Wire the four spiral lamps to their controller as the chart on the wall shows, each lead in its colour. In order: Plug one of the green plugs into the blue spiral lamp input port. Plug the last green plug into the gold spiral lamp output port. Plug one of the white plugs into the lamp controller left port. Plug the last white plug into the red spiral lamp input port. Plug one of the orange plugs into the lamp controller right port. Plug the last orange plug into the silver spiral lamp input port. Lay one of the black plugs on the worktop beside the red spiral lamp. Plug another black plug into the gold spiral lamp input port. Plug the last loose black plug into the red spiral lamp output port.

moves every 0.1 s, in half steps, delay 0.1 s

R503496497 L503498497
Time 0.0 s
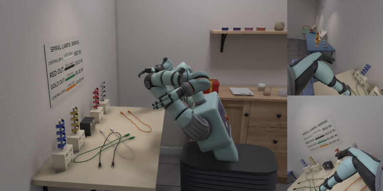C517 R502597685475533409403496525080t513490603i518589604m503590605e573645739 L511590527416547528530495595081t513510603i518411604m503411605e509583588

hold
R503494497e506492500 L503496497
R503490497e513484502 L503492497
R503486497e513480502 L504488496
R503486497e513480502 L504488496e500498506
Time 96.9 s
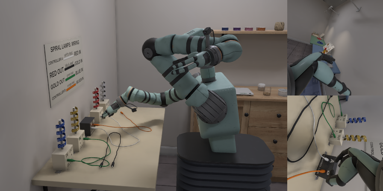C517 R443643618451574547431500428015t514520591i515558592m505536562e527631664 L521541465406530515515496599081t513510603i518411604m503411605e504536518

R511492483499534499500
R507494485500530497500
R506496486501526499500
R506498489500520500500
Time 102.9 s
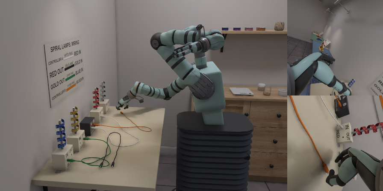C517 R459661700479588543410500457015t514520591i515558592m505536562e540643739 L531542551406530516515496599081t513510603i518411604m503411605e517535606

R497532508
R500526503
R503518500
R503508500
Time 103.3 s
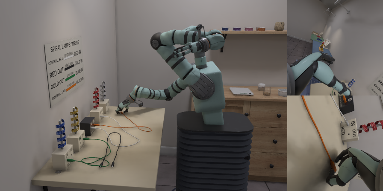C517 R458668702479588543410500456015t514520591i515558592m505536562e542644740 L531541551406530516515496599081t513510603i518411604m503411605e517535606

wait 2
R501502499
Rt500502500i500497500
R501500499t501505500i501495500
hold
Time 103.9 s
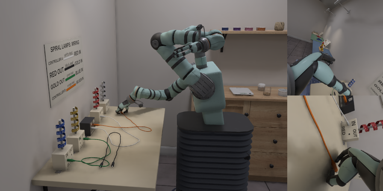C517 R458668702479588542410499456014t514520590i514558591m505536562e543645740 L531542551406530516515496599081t513510603i518411604m503411605e517535606

R503498500i501496500
Ri500496500
Rt500502500i500496501
Ri500496501
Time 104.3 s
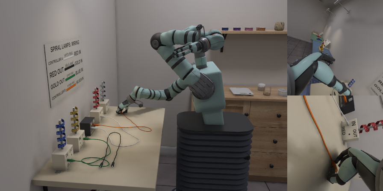C517 R458668702479588542410500456007t514525590i515553591m505536562e543645740 L531542551406530516515496599081t513510603i518411604m503411605e517535606

Rt500503500i500496500
Rt500503500i500495500
Rt500503500
Rt500499500i500499500
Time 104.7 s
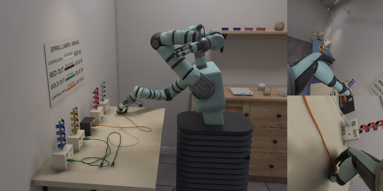C517 R458668702479588542410500456003t514527590i515550591m505536562e542645740 L531542551406530516515496599081t513510603i518411604m503411605e517535606

R501498501t500501499i500498499m500500499
R501494501t501504498i501496498m500500497
R503484500500498500500t501505497i501495497
R501470499500494500500t501504498i501496498m500500497
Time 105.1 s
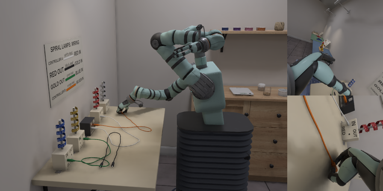C517 R458668702479588542410500456002t514527590i515548591m505536561e542644740 L531542551406530516515496599081t513510603i518411604m503411605e517535606

R501454499500490500500t500502499i500498499m500500497
R501444501500488500500
R499444501500480500500
R494452503500472500500m500501499
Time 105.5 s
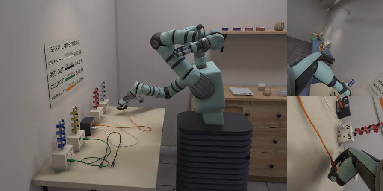C517 R458659702476588541413500450002t515528590i515548591m505536557e541641742 L531541551406530516515496599081t513510603i518411604m503411605e517535606

R493464504500468500500i500497499
R491472506500466500500t500503499
R490478507500464500500
R490482507500464500500
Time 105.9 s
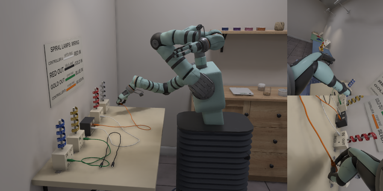C517 R456651703467588535427500431002t515528590i515548591m505537556e540634748 L531541551406530516515496599081t513510603i518411604m503411605e517535606

R490486507500464500500t501504499i501496498m500500499
R490488507500462500500m500500498
R489492506499462499500t501505499i501495498
R487496504499464499500t501505498m500500498
